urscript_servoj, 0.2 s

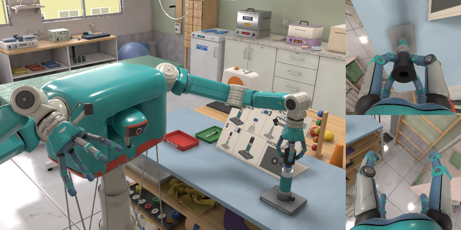R joints 8 81 37 143 -91 85 -27, 351 -353 446, 74 20 -64, -2 -95 -31, 126, tips 0 -73 123, 72 0 123, 0 72 123, -72 0 123. L joints 55 50 -32 72 -114 104 134, 546 394 212, 0 0 -100, -39 92 0, 35, tips 0 25 123, 24 0 123, 0 -24 123, -25 0 123. Torso joints 553. Base. Camera 906 -789 869, -56 73 -39, 79 61 0
servoj([0.1407, 1.4173, 0.6501, 2.4907, -1.5914, 1.4862, -0.4761]) # right
rq_move(0) # right
set_thumb([0.000, -0.073, 0.123]) # right
set_index([0.072, 0.000, 0.123]) # right
set_middle([0.000, 0.072, 0.123]) # right
set_ring([-0.072, 0.000, 0.123]) # right
servoj([0.9551, 0.8775, -0.5616, 1.2563, -1.9977, 1.8227, 2.3390]) # left
rq_move(185) # left
set_thumb([0.000, 0.025, 0.123]) # left
set_index([0.024, 0.000, 0.123]) # left
set_middle([0.000, -0.024, 0.123]) # left
set_ring([-0.025, 0.000, 0.123]) # left
set_torso([0.553])
set_base([0.000, 0.000, 0.0000])

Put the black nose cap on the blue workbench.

servoj([0.1399, 1.4161, 0.6510, 2.4915, -1.5918, 1.4867, -0.4762]) # right
servoj([1.0424, 0.9516, -0.6523, 1.2839, -1.8768, 1.8309, 2.3844]) # left
rq_move(214) # left
set_thumb([0.000, 0.009, 0.116]) # left
set_index([0.003, 0.001, 0.113]) # left
set_middle([0.000, -0.003, 0.113]) # left
set_ring([-0.003, 0.001, 0.112]) # left
set_base([0.000, 0.000, -0.0003])
